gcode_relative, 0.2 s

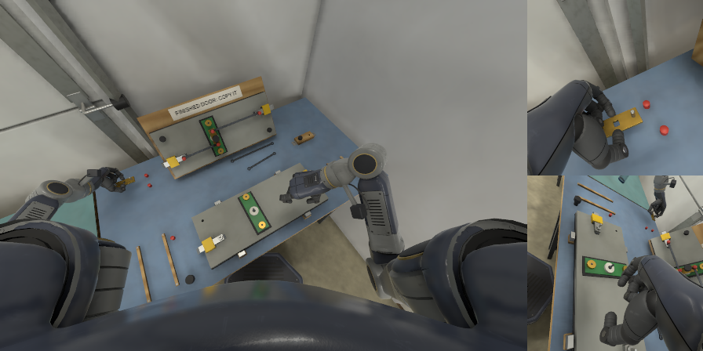R 302 -107 170, 0 0 -100, 0 100 0, 26, tips 16 18 107, 16 75 108, 7 44 74, -10 40 66, -21 39 60. L 429 558 52, 16 -30 -94, -88 -47 0, 12, tips 17 -28 107, 18 -64 108, 6 -45 63, -10 -42 56, -22 -41 51. Base. Head 0 60. Camera 99 2 691, 50 0 -87, 0 -100 0

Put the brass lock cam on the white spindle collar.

T1 G91 G1 X0.0 Y0.0 Z0.0 A0.0 B0.0 C0.0 S26.6
T2 G91 G1 X-6.4 Y-29.7 Z25.5 A0.9 B0.1 C-4.7 S0.0
